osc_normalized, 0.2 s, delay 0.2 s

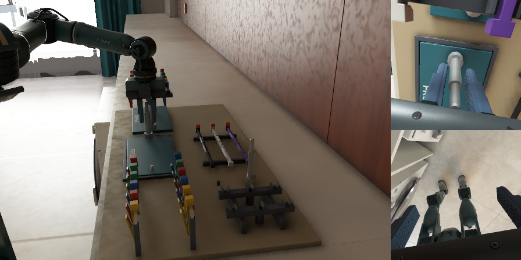R 395 -133 257, 0 0 -100, 0 -100 0, 110. L 136 602 89, 0 0 -100, 78 63 0, 25. Base. Camera 878 -189 481, -54 75 -37, 82 58 -2

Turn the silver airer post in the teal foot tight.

[0.000, 0.000, 0.000, 0.000, 0.000, 0.000, -1.00, 0.000, 0.000, 0.000, 0.001, -0.001, 0.070, 0.55, 0.000, 0.000, 0.000]
